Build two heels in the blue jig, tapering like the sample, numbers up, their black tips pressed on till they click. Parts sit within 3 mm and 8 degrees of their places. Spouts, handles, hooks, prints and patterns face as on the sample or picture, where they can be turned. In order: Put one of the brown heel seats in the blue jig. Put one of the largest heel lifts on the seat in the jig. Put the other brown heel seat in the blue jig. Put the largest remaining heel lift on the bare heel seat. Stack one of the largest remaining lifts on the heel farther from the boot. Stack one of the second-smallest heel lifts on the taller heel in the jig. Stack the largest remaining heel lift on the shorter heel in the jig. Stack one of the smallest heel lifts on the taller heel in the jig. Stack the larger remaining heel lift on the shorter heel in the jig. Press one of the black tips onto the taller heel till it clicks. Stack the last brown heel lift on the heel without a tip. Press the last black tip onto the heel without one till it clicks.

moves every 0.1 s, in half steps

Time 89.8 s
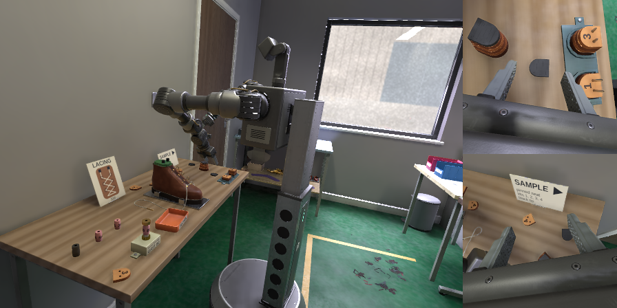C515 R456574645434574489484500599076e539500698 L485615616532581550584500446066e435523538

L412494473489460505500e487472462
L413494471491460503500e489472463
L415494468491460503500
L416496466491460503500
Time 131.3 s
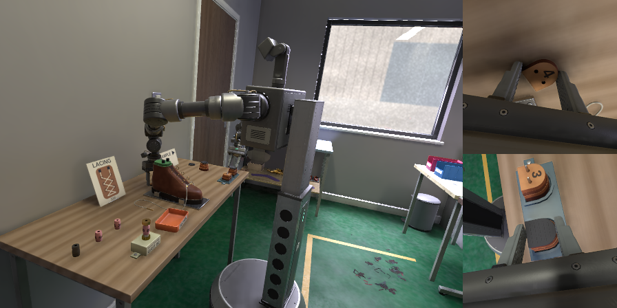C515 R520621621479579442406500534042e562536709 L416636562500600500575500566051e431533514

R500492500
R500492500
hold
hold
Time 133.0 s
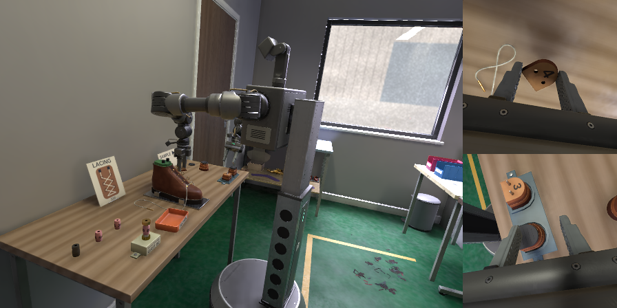C515 R511614626472581449412500548056e560529709 L450620587500600500525500597050e434526535

R419490543508540496500 L595488535500456500500e521478568
R422494543509540494500 L597492528500456500500e523486565
R422494543509540494500 L599492522498456499500e528492568
R424496542507540493500 L601496519499458497500e531486568
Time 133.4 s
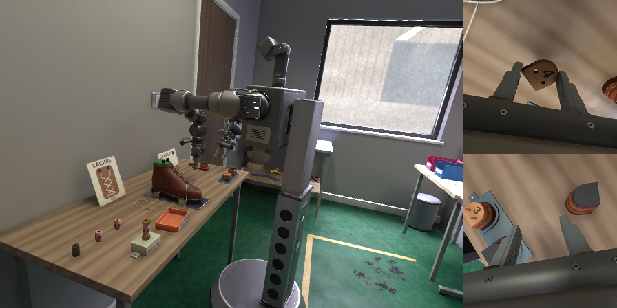C515 R495612635463585462429500570056e553525707 L469618593500600500496500600050e438523548

R423498544507540493500 L603498513501458498500e537492572
R423500544507540493500 L602498510500458500500
R423504544506540492500 L603500506500458500500e544504570
R424506542506540492500 L597502504500460500500e549496570
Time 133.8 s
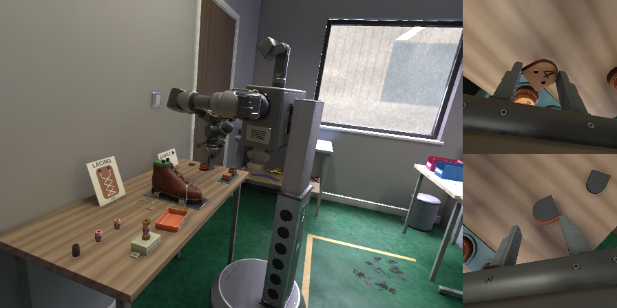C515 R480612643459588476450500587056e543522702 L489618596500600500468500595050e446523562

R424506542506540492500 L577502502500468500500e542490558
R427510542506540492500 L553502500498478499500
R427518542504540491500e447504464 L526502498498488499500
R424526542502540490500e445506457
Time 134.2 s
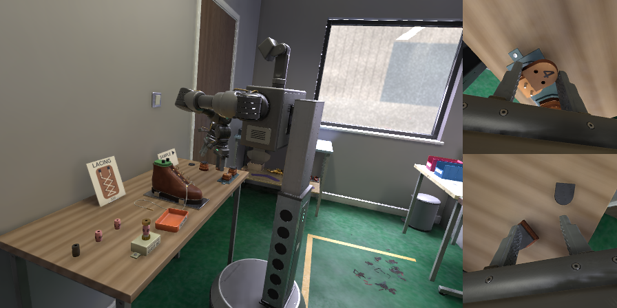C515 R467614651460591488472500596056e533521696 L500618596500600500453500588050e453522571

R428542540502538490500
R434552539501536491500
R449548531502528494500
R466534520502520497500
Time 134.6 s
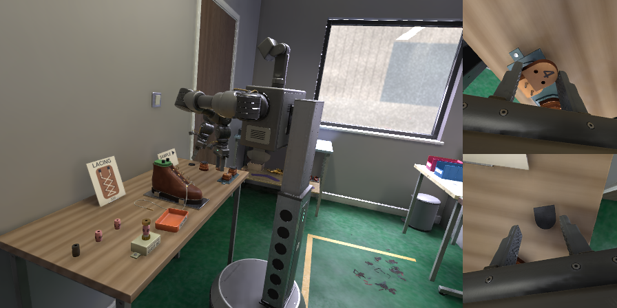C515 R452623659465594499499500600056e523527686 L501618596500600500452500588050e453522571

R484516509501510498500
hold
hold
hold
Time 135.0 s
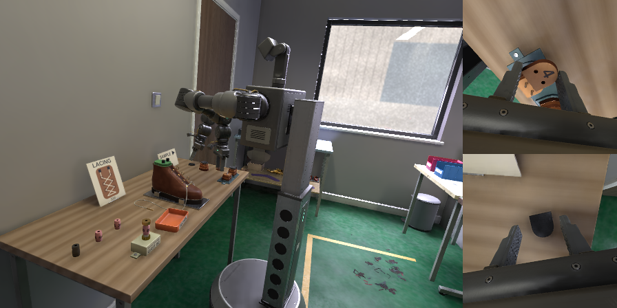C515 R450625660466594501504500600056e521529684 L501618596500600500453500588050e453522571

R496516502 L517500504
R491532503 L534500511
R490540500 L549500514
R493536500 L552502517500502500500
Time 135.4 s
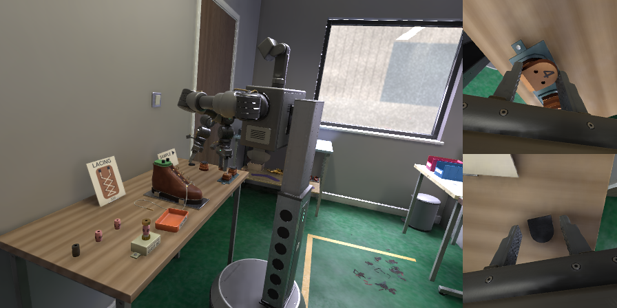C515 R449630661466594501504500600056e520532682 L506618597500600500453500588050e456523575

R496528499 L544508514
R498520499500500500479 L530514509
R500510500 L513516502
L504516501503500499507
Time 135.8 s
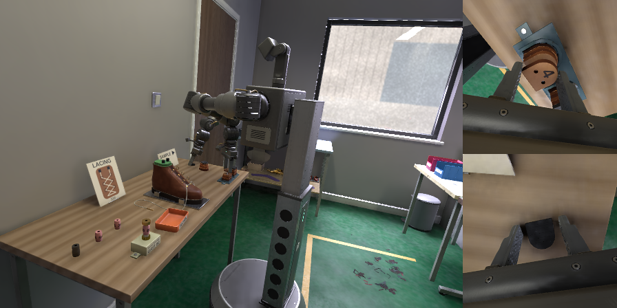C515 R448634661466594501504500600053e520536681 L512620599500600499453501588050e462526579

L500514500
L500514500500500500500
R500500500 L501516498
L500516500
